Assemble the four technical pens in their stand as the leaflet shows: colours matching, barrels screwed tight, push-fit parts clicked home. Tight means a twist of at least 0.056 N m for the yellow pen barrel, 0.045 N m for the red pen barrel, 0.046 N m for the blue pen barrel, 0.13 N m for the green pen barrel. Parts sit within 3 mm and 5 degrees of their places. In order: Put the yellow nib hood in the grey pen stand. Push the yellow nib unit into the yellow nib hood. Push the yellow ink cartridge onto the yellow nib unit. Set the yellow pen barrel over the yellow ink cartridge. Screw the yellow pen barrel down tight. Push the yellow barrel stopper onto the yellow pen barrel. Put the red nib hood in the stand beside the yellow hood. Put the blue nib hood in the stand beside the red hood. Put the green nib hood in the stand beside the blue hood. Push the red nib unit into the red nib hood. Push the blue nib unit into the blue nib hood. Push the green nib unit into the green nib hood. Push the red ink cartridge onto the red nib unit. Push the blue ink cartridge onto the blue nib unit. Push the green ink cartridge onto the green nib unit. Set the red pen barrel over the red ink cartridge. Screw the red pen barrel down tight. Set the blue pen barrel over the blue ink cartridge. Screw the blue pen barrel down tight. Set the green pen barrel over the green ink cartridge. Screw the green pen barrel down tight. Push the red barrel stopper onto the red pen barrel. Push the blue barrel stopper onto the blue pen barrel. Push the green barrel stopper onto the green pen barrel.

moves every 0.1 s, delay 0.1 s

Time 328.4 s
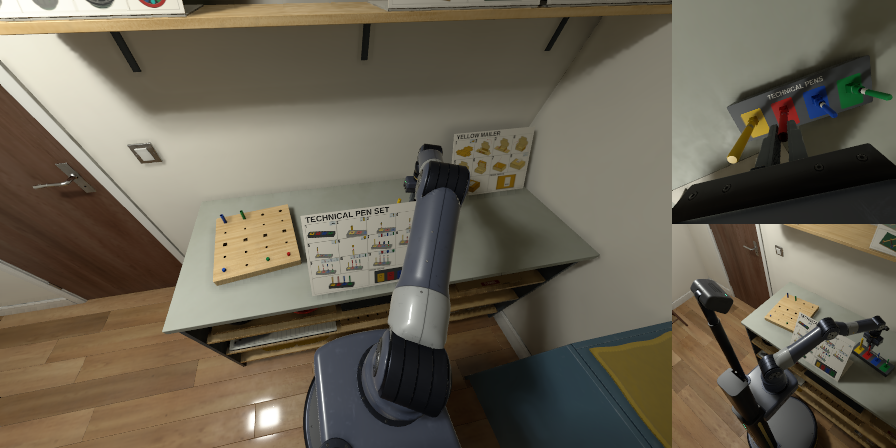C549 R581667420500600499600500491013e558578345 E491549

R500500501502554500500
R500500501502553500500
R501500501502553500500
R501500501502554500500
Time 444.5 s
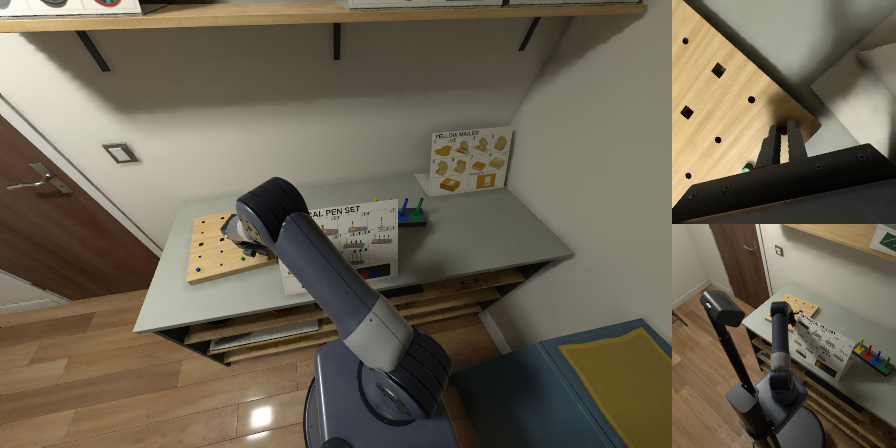C549 R431684368506597525597500475013e475569315 E491549

R500476513
R498479526500501500500
R497484538
R500489544500501500500
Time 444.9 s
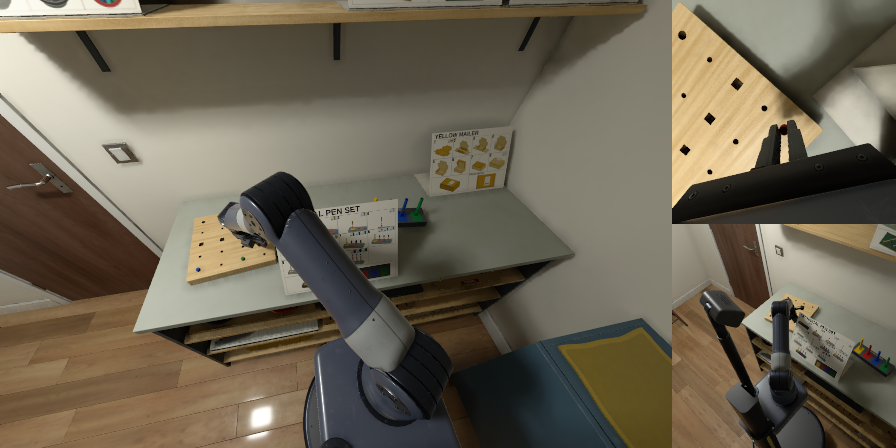C549 R430676373506597525597500475013e477567316 E491549

R514490543500502500500
R529490538501502500500
R540489530501502500500
R546488523501503500500
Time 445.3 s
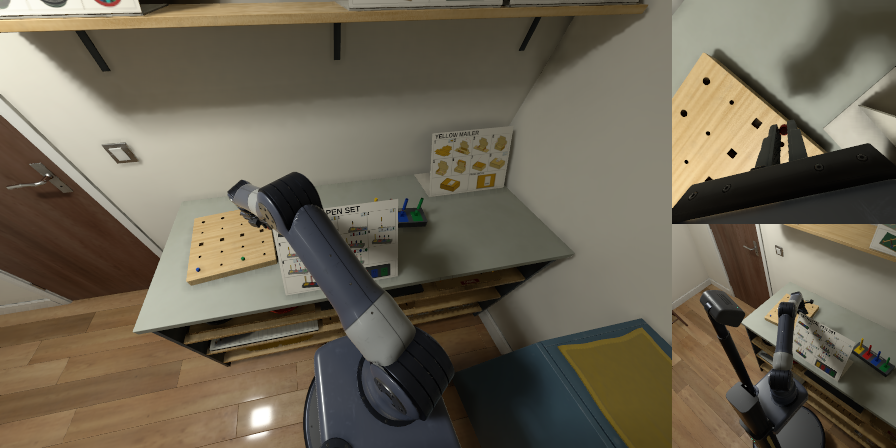C549 R436671393507597524596500472013e481572324 E491549

R550489518
R550489515500502500500
R551490512500502500500
R551490510500502500500
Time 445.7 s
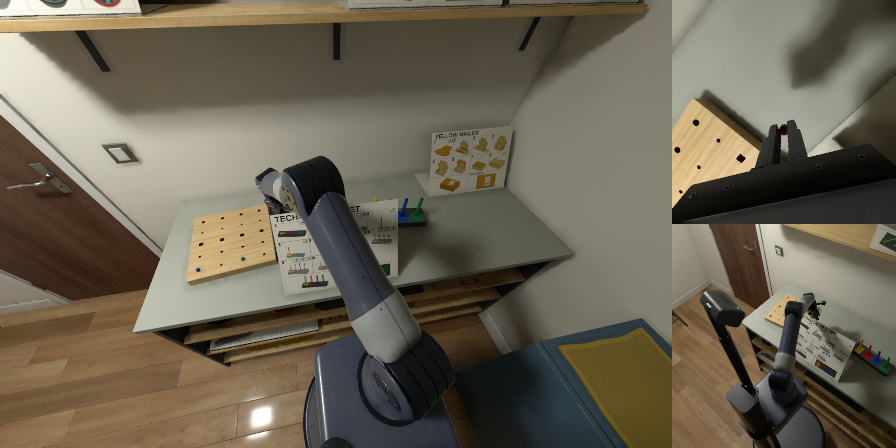C549 R453667401508597525595500470013e492565328 E491549

R552490509500502500500
R552490508500503500500
R552490508
R552490508500502499500
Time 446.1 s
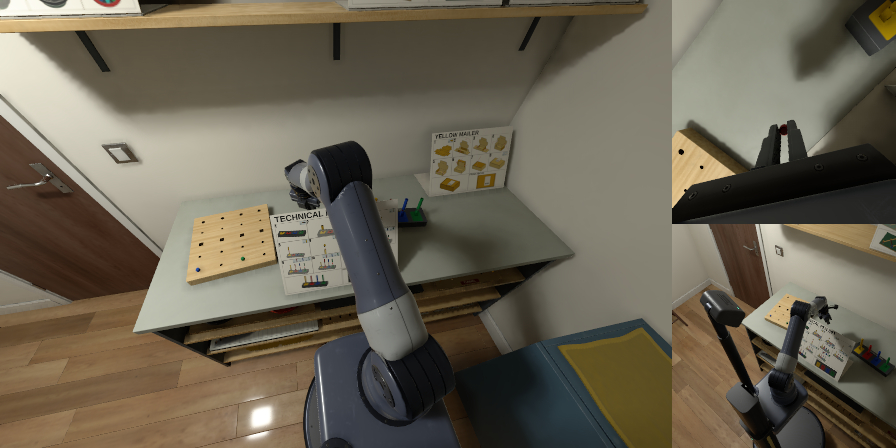C549 R478663407508597524594501466013e504558329 E491549

R552490507500502499500
R551490507500502500500
R551490508500502500500
R552490508500502499500
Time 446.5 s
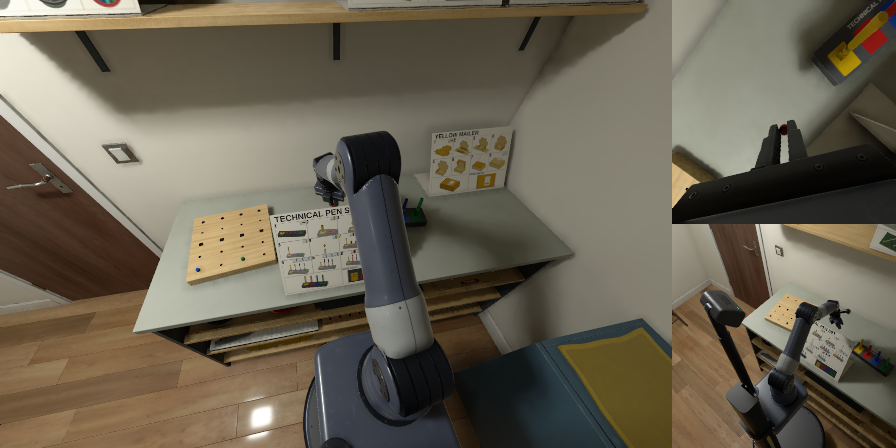C549 R501659411509597524593500463013e516554330 E491549

R552490507500502499500
R552490507500503500500
R551490508
R552490508500502500500
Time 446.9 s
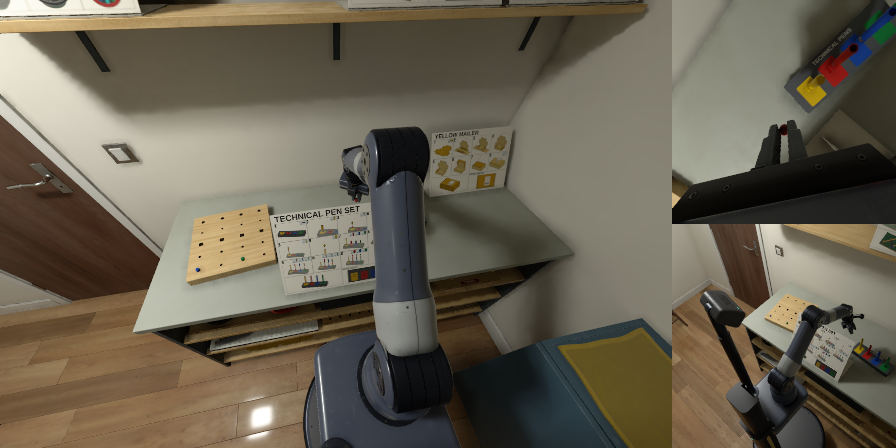C549 R523655415510597523592500460013e527552330 E491549

R551491508500502500500
R549493507500502499500
R545498506500502499500
R539503506501502500500
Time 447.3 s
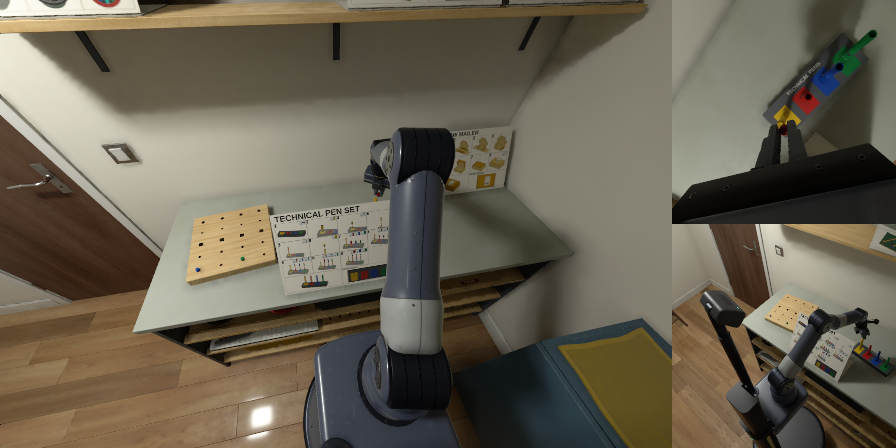C549 R545651419511597523591500458013e537553331 E491549

R526508504
R512510501
R504506499
R501501499
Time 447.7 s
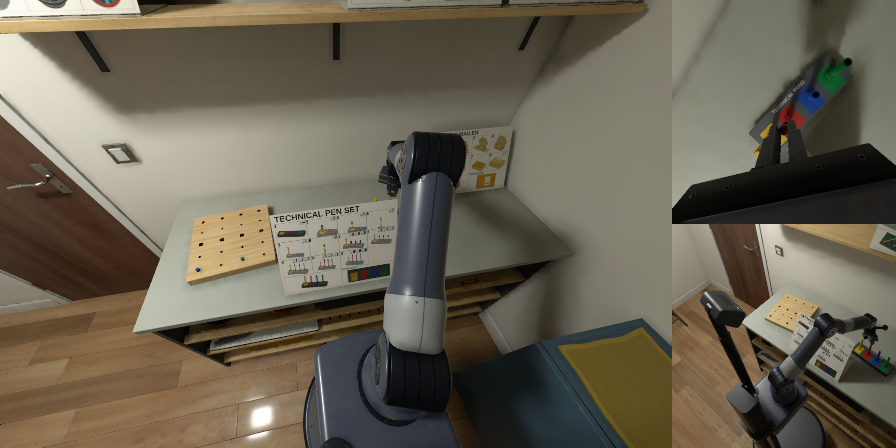C549 R557655422511597523590500456013e542556334 E491549

hold
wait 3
R499499499
hold
hold
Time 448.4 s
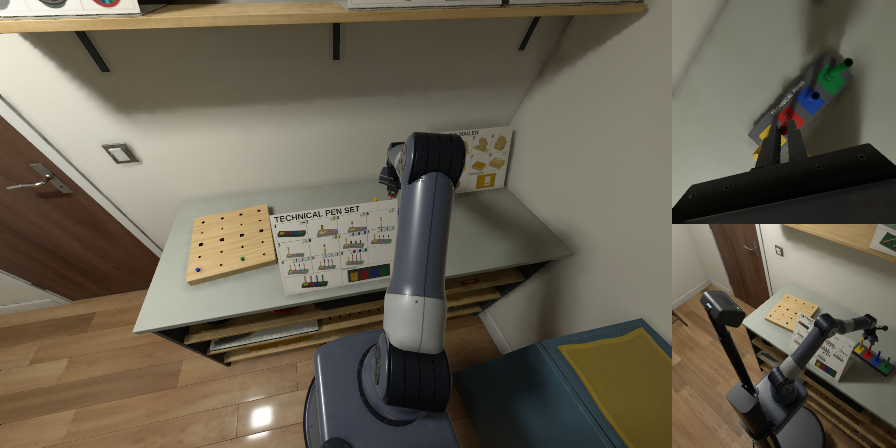C549 R557655422511597523590500456013e543557334 E491549

R500499498
hold
hold
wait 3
R500504499
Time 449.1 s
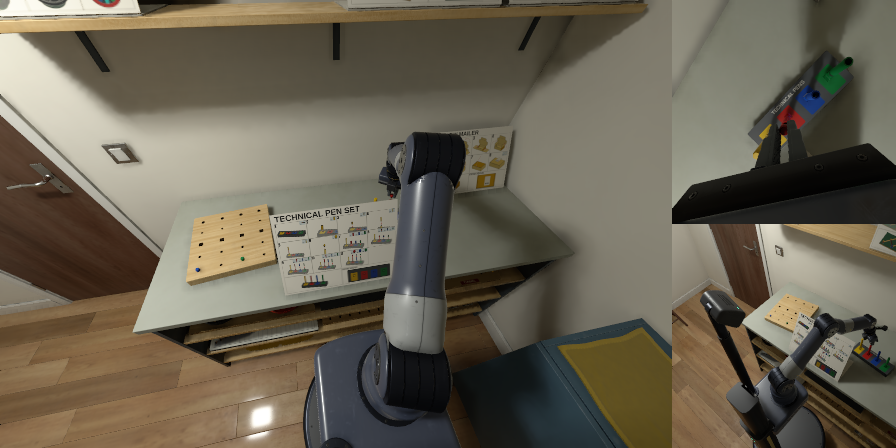C549 R557655421511597523590500456013e542556334 E491549

R501509499
R501509500
R501506499
R500504499
